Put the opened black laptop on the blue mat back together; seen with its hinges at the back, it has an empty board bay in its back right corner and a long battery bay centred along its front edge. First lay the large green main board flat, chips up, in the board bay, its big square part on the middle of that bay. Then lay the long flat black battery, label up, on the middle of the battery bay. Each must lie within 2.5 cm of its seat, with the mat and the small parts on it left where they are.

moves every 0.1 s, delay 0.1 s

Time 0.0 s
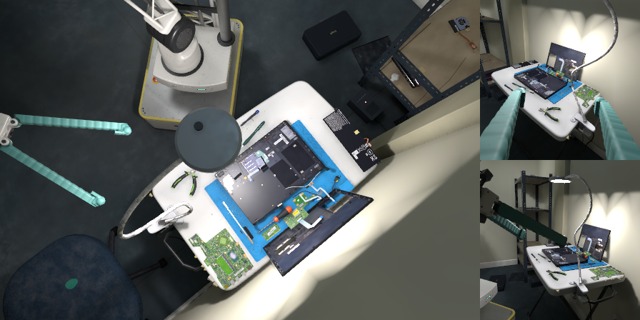C580 R410707283584549475472499404190e395596396

hold
R500502500
R500509500e500509500
R500517500e500518500
R500524500e500523500
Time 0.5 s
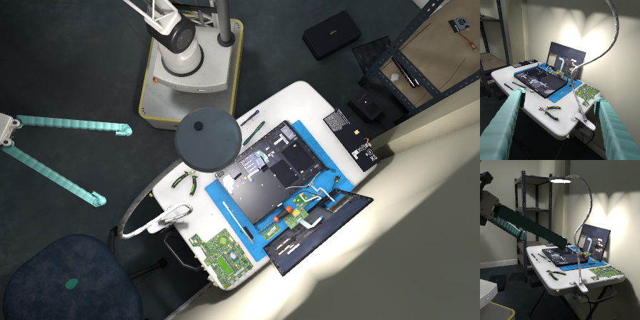C580 R410712283584549475472499404190e395599396

R500527500e498523498
R500525500e499522499
R500521500e500521500
R500520500e501521501
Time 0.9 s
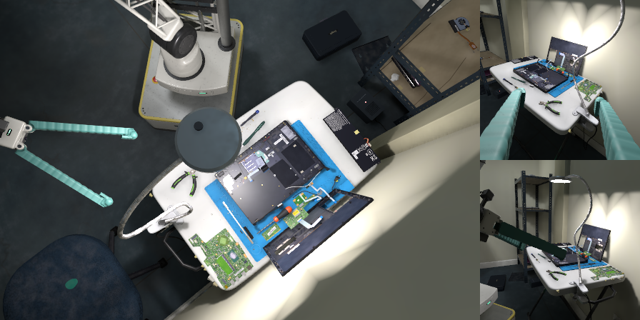C580 R410722283584549475472499404190e394609395

R500520500e501521501
R500515500e502520503
hold
hold
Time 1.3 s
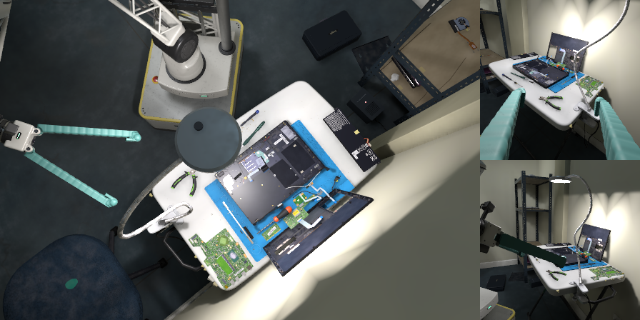C580 R410728283584549475472499404190e395617396

hold
hold
hold
R513503501500503500496
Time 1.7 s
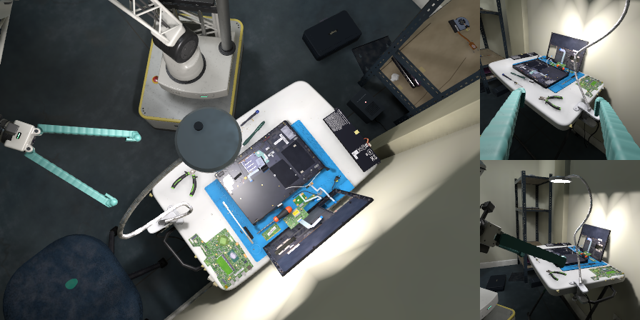C580 R410728283584549475472499404190e395616396

R528507501499506500490
R540508501499509500500
R544510501499510501484
R547510503499510501500
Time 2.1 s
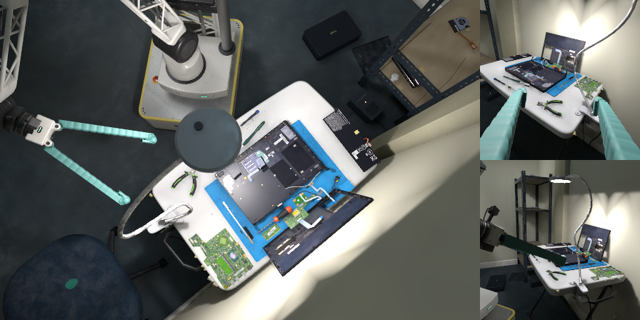C580 R425732283581548465462498408176e406612406

R549511502500511501492
R550512502500512501500
R550511501499512501491
R548510500499511501500
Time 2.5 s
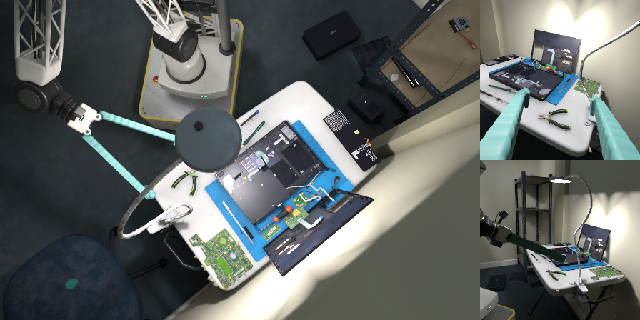C580 R446737284574548452447497415163e421609423

R545509498500510500489
R541508497500508500500
R536506496500507500500
R534505495500507500491
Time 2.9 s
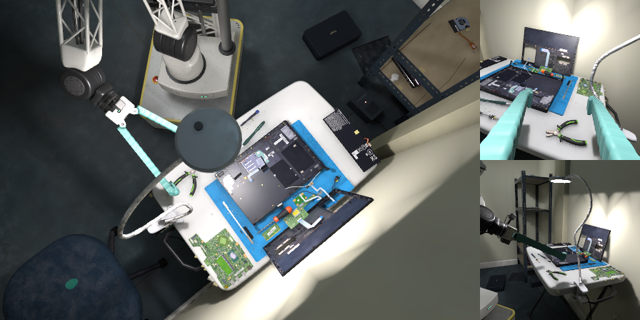C580 R464740283567548443436497423152e428609437

R531504493500507500500
R529502491500507500500
R527501490500507499500
R526501489500507499490
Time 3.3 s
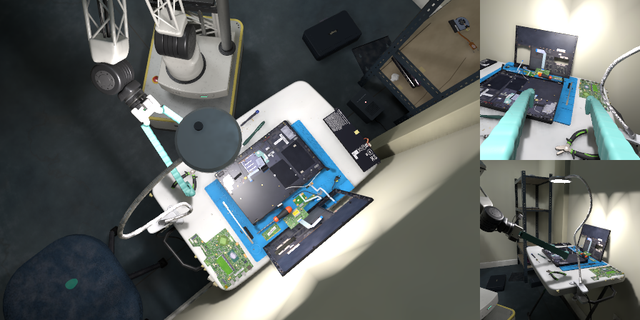C580 R477742279560549436428497430143e429609445

R524500484501507500500
R523498479501507500500
R522497476501507500491
R521495472501508500500
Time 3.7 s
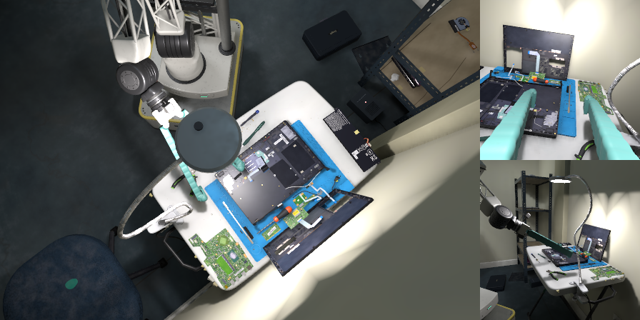C580 R487742271552550431421498439128e428609445

R520494467501509501500
R518494461502509501491
R517495455503510501500
R514496451503511501489
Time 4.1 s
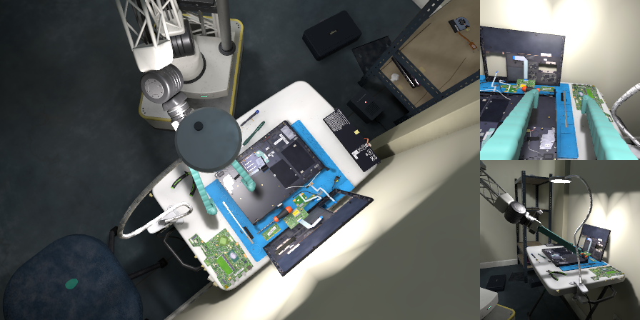C580 R495740255541555427413498451115e428609435

R509499450503512501500
R502501449504512501500
R496506449504511502500
R490509451505511501500
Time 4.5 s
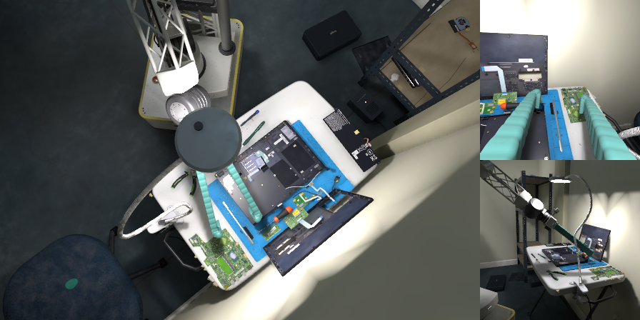C580 R497743234526561425406498466108e434610416

R486511454504510500500
R486512459504508500500
R487513466503507500500
R489510475502505500500
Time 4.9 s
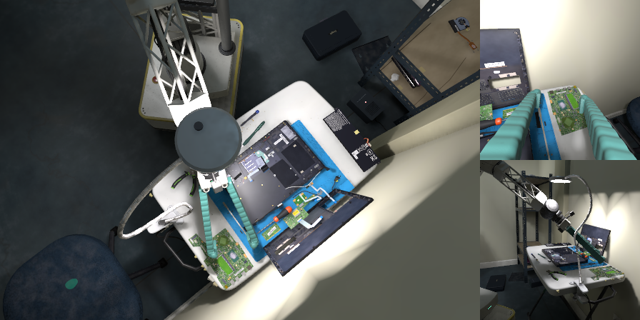C580 R493750218516567427402500478108e440613398

R493504487
hold
hold
hold
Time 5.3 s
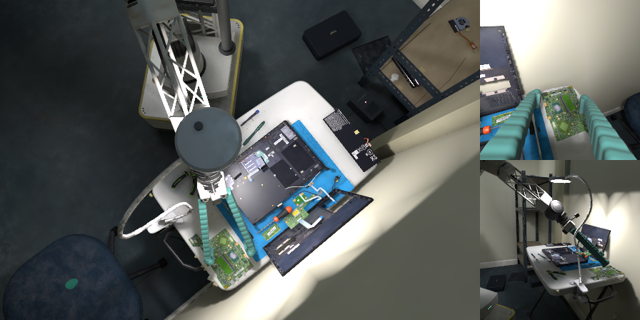C580 R491752214515567427402500480108e441614395

hold
R496507493502501500500
R492515487503501500500
R491520484504500501500
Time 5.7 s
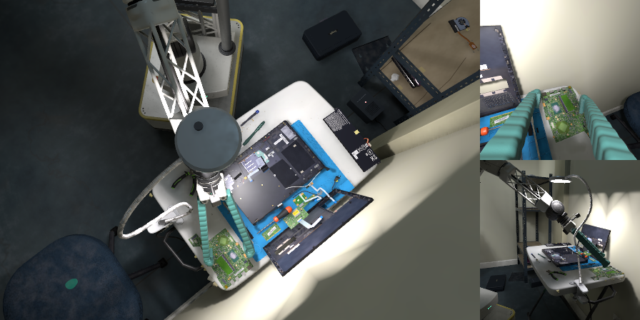C580 R490755211514569429402500481108e442615391

R491516486504500501500
R494516489
R496512493501500500500
R498511497
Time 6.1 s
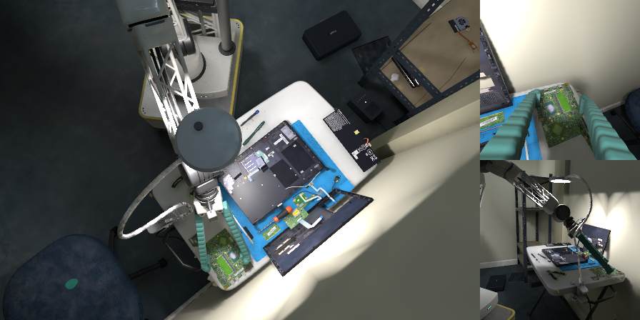C580 R487762207514572432402500481108e443617383

R499509499
R499506500
R499506501500501500500
R498506501501504500500
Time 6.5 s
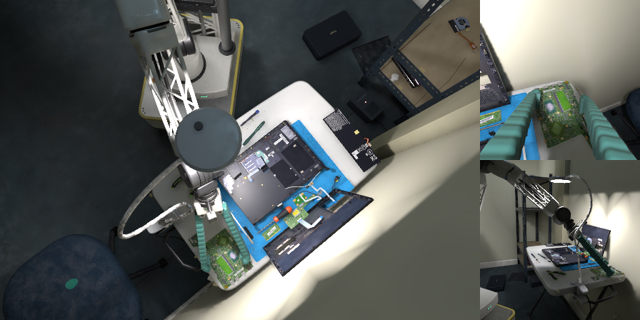C580 R487763207513572431402500481109e443617382

R496506501502507500500
R494506500502508500500
R492506500501511500500
R491506500500514500500
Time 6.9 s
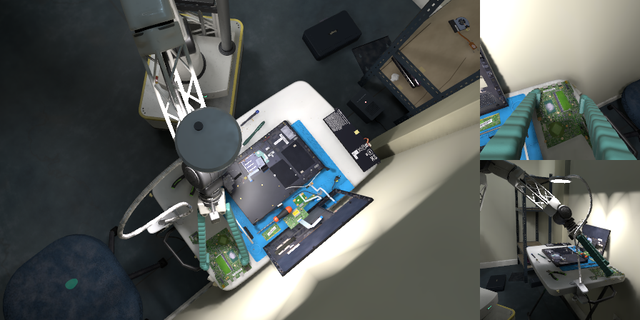C580 R485764207506573432400500491109e445618382

R490506500500517500500
R488506499500519500500
R487506500500520500500
R487505501499520500500
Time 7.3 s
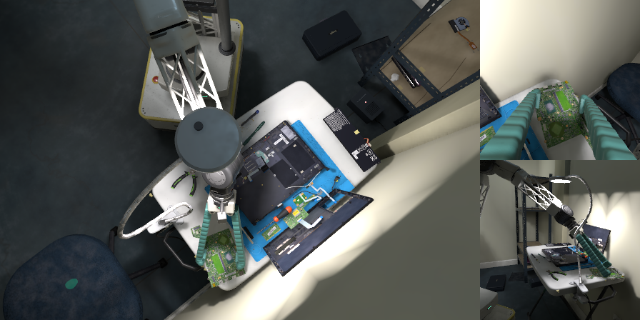C580 R481764207489573432401500516109e451619380

R487505502498520500500
R487505502497521501500
R487505503497521501500
R487505503497520501500
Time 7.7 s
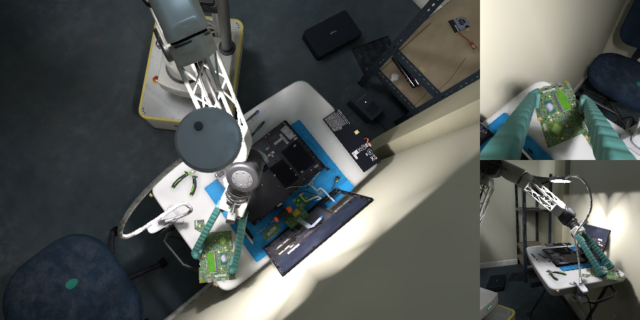C580 R476764208470570435409500542108e458622375

R486505504498520502500
R486505505498520502500
R485505506497520502500
R484505506497520502500
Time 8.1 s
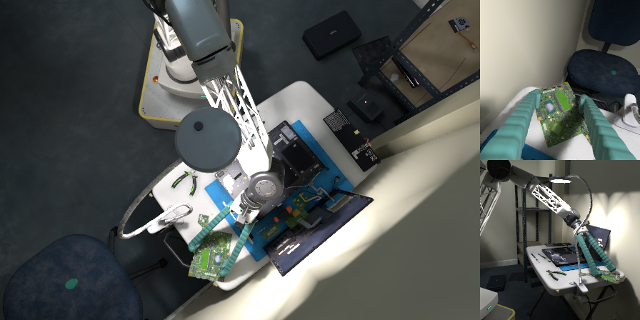C580 R470764210451566443424500565108e467627366

R484505507498520502500
R483505508498521502500
R482505508498520502500
R481505508499519502500
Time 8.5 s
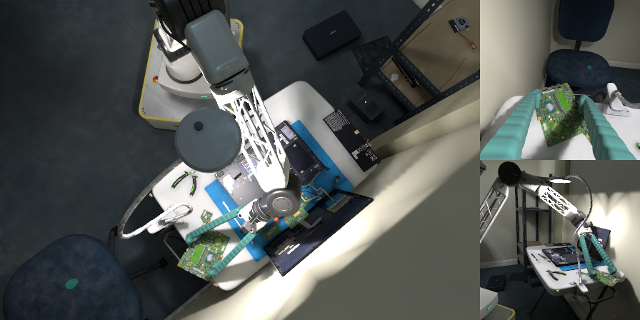C580 R464763214435563457445500584108e475634356

R481505509499518502500
R484505509499516502500
R487505506499512501500
R492505503500507500500
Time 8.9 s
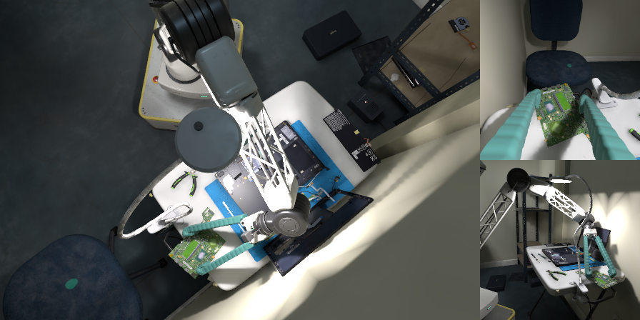C580 R458763217427562472464500593108e478641347

hold
hold
R497498500
R496492499499499501539
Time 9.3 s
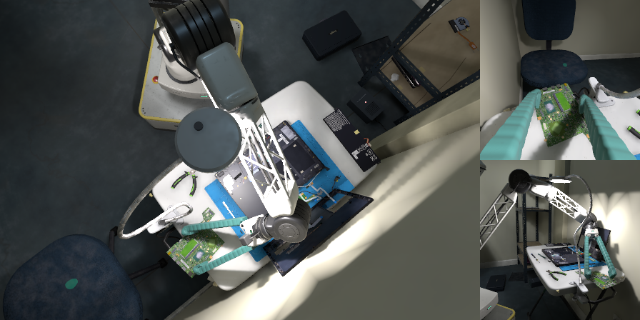C580 R457763217426562474466500594109e478641346

R494490495498494503500
R493493492498488504500
R491497490498485504500
R491498489497484504500
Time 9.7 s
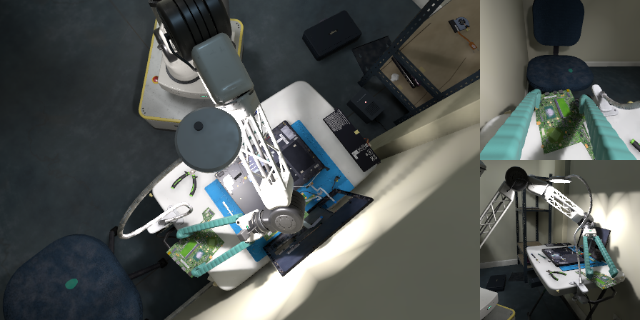C580 R454760214428558462453500588115e475636352

R492501490497485504500
R493504492498488503500
R496508495499493501500
R499510498
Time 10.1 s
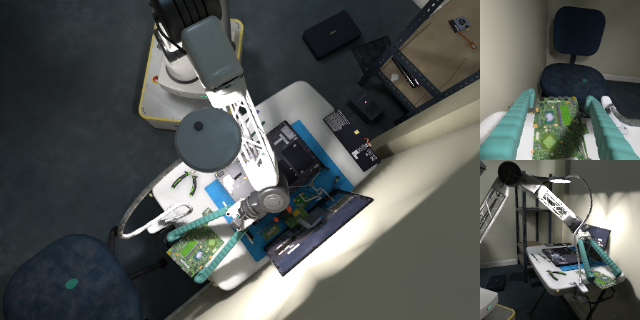C580 R451762210433553448439500579147e471632358

R500510500
R500509500
R500505500
hold
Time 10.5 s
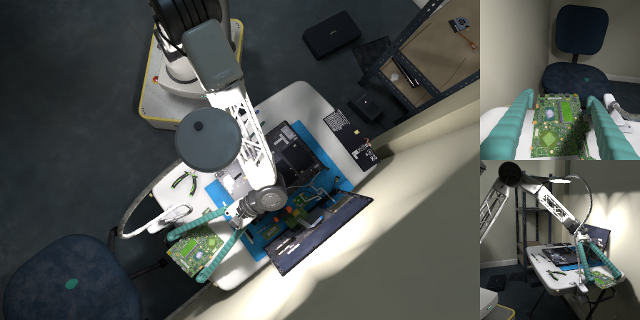C580 R451766210433553448438500579147e472633356

hold
R500500500500500500469
hold
hold
hold
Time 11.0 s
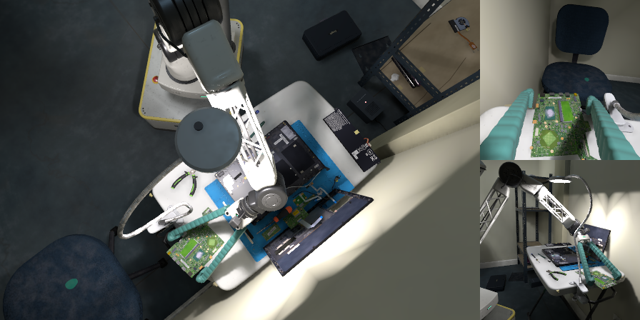C580 R451766210433553448438500579143e472633356

hold
hold
hold
hold
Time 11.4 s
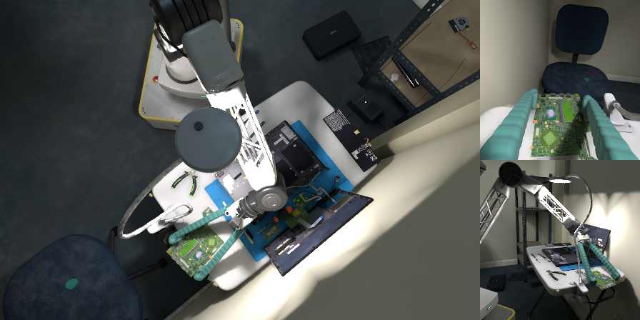C580 R451766210433553448439500579125e472633356

hold
hold
R500498501
R500494501
R501489501
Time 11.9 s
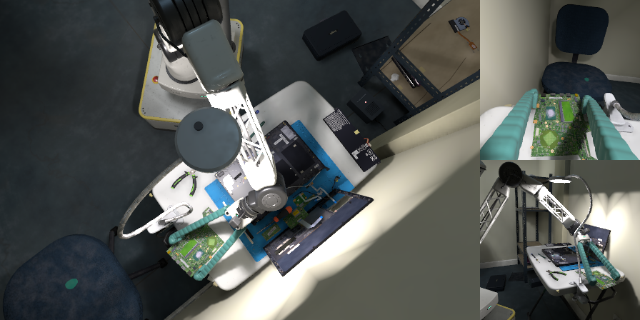C580 R451765210433553448438500579125e471633357

R503486502
R504487503
R502493502
hold
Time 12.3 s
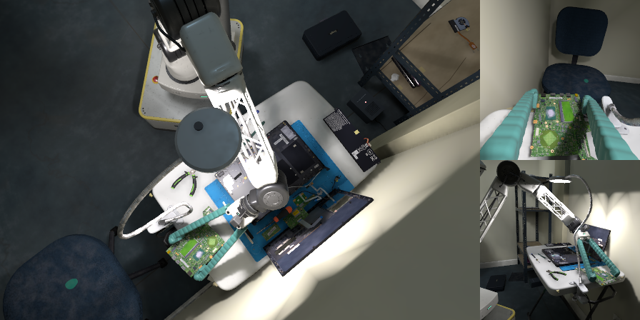C580 R453760211433553448438501579125e471631359

hold
hold
R510496506500499500500
R521492513500497500500
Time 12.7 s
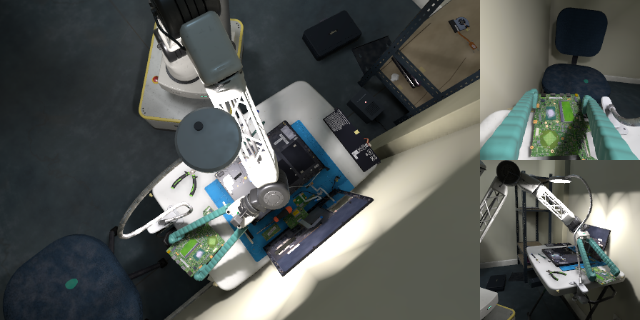C580 R453760211433553447438500579125e471631360

R530489521500496500500
R534490526500496499500
R535490532499497499500
R533491537499499500500
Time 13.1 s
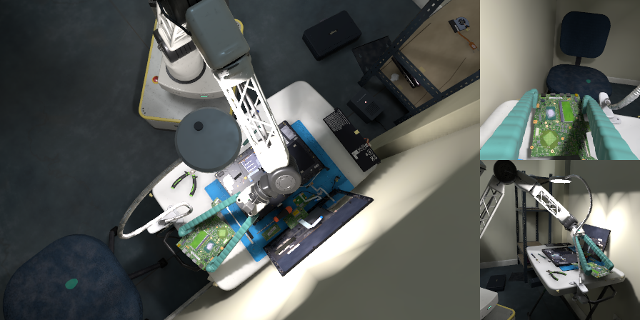C580 R466756221436552443434502575125e474627370

R532490540499501500500
R531489541500503500500
R532485539500505500500
R533484537500507500500
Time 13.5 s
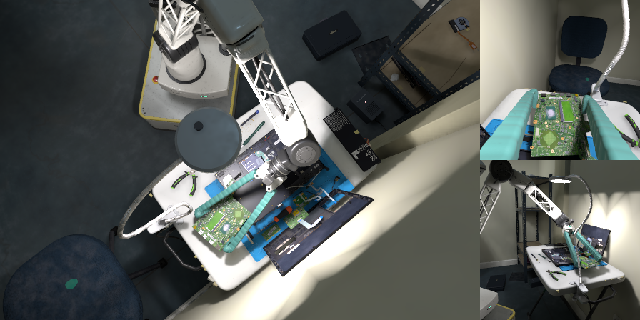C580 R480752238436550442434503575125e478625380

R536487535500508500500
R539493532499508500500
R539503528499509500500
R537512524499510500500
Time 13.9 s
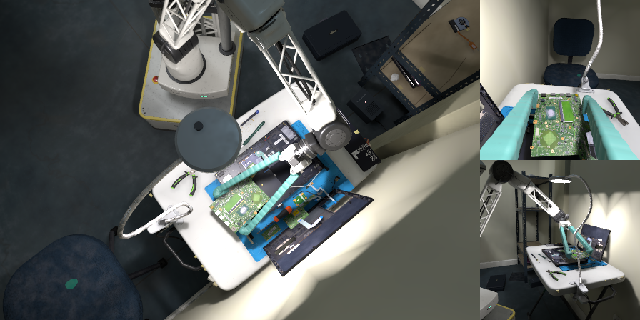C580 R495747253430549448442505581125e489629381

R529518517499508501500
R519519510500506501500
R509517504
R503513502
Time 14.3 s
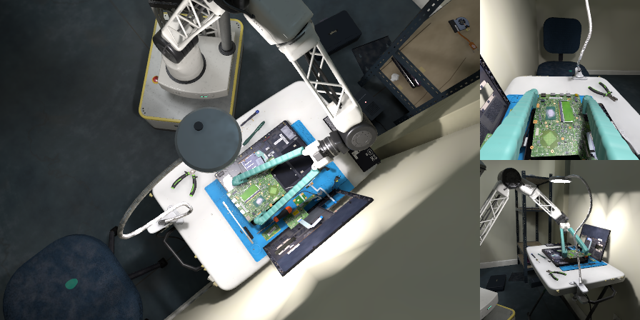C580 R506754259425548455451505587125e502636375

R500509501
R500506500500500499511
R500503500
hold
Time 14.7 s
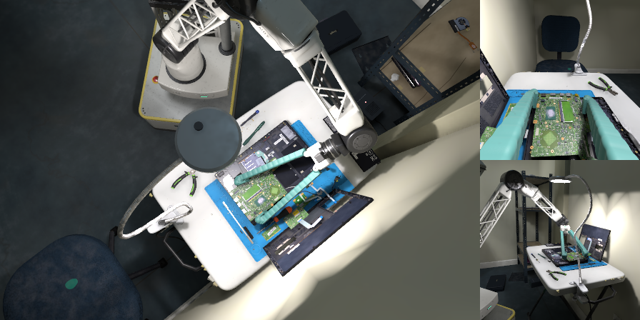C580 R507758259425548455451505587125e502637375

hold
hold
hold
hold
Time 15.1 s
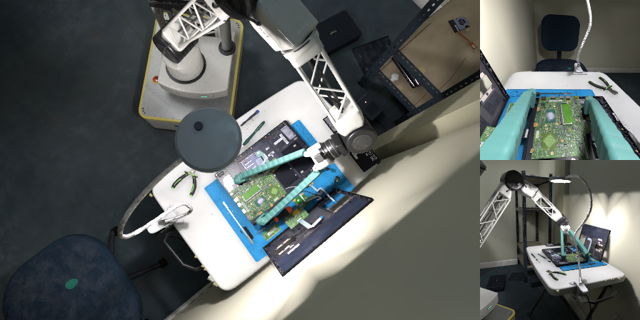C580 R507758260425548455451505587136e502637375

hold
R500499500
R500495500e499495500
R499490500e499490500
R499485500e500484500
R500481500e500480500
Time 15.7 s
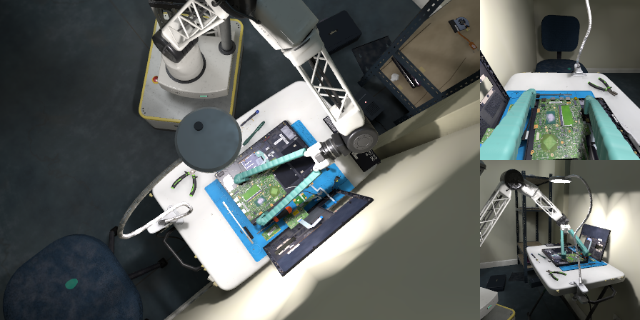C580 R507755259425548455451505587136e502633375

R500475500e499477501
R500472500e497476502
R500475500e498477501
R500478500e500478500
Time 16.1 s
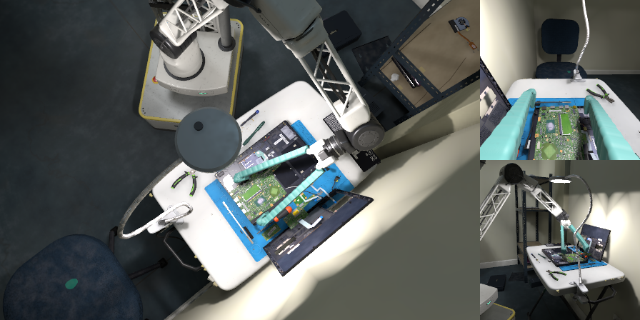C580 R507744259425548455451505587136e501623376

R499478500e500478500
R499479500e500479500
R500479500e500479500
R500479500e500479500
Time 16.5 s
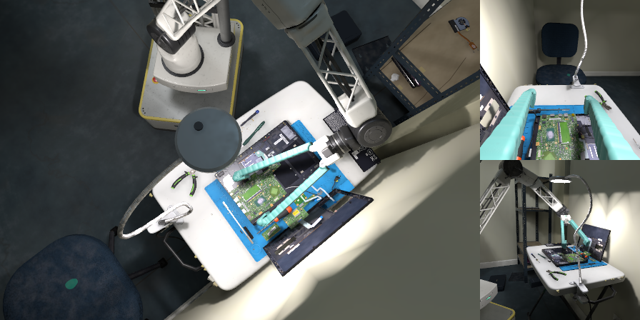C580 R506735259425548455451505587136e501614375

R500479500e500479500
R500479500e500479500
R500478500e500479500
R500480500e500479500
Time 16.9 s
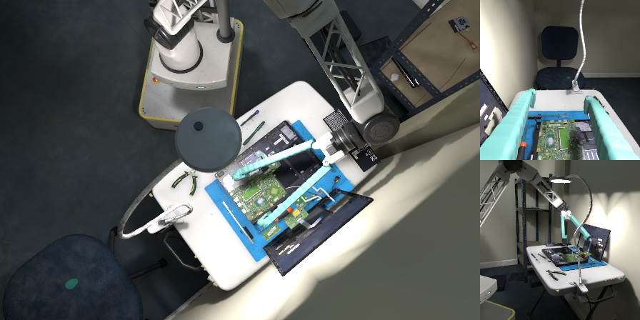C580 R507726259425548455451505587136e501605375

R500481500e500479500
R499479500e500479500
R499478501e500479500
R500479500e500479500
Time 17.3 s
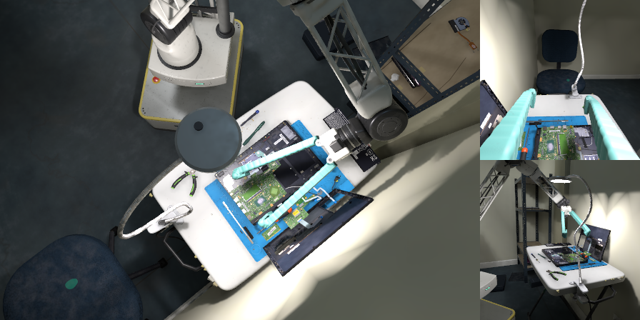C580 R507717259425548455451505587136e501596375

R500479500e500479500
R500479500e500479500
R500480500e500479500
R500484500e501480499
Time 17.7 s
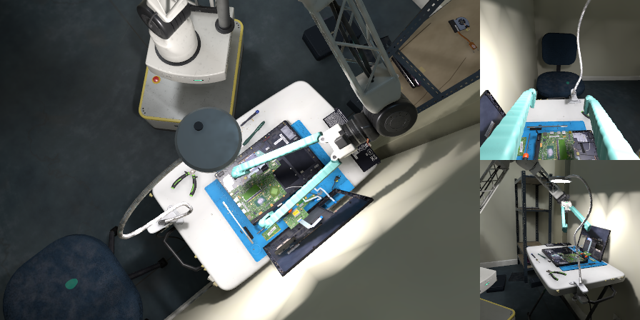C580 R507708259425548455451505587136e502587375

R499488500e502484498
R499493500e501491499
hold
hold
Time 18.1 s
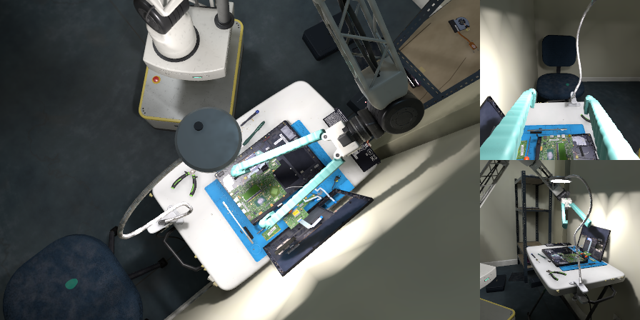C580 R506704259425548455451505587136e502582375

R508503504500496500497
R516508509500492500494
R523512514500488500500
R527516515501486499489
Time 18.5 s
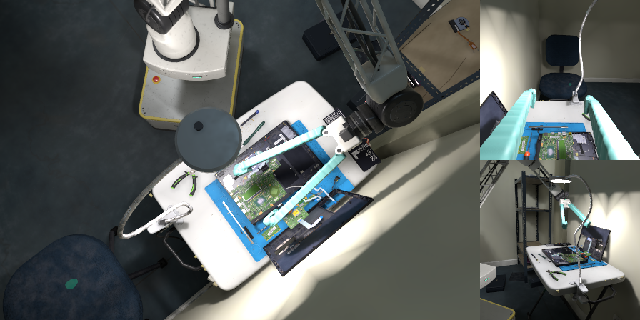C580 R511707262428548449444505583136e503581380

R531518518502484499500
R533520518502482499494
R535520519502482499500
R536521519502482499496
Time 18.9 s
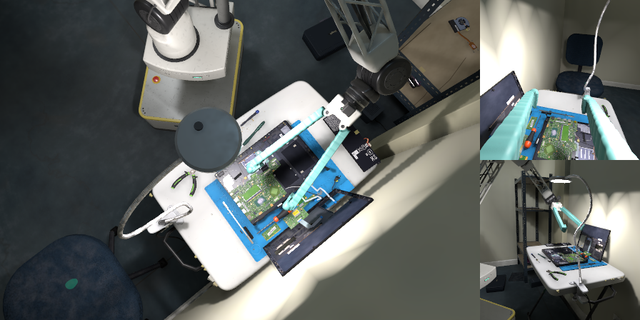C580 R525715270443548433426504567120e503578391

R538523519502482499500
R538524519502483499495
R539525518502483499500
R540525518502482499495
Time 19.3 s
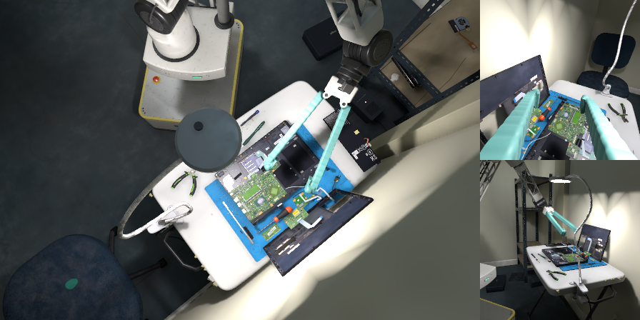C580 R541725278461548421411503545112e506577398

R541525519502482500500
R541525519502482500495
R541524519502481500500
R540523520503481501495
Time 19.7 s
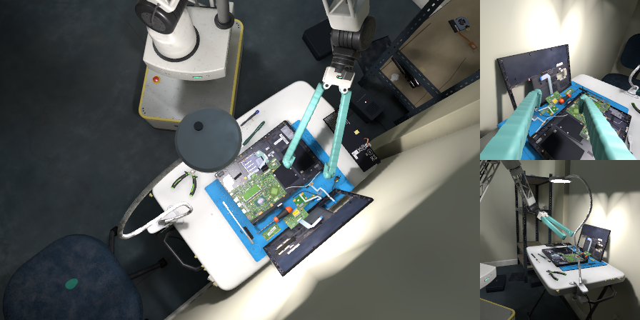C580 R559736286483548414402502521102e510578403

R540522520503482501500
R539521520503482500495
R538520521503481500500
R538518521503481500497
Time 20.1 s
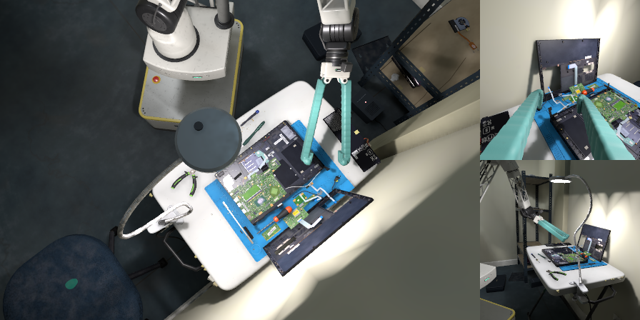C580 R576745295504550414400499494093e513579406

R537516521503481500500
R536515522504481500500
R535513522504481500500
R533511522504482500500
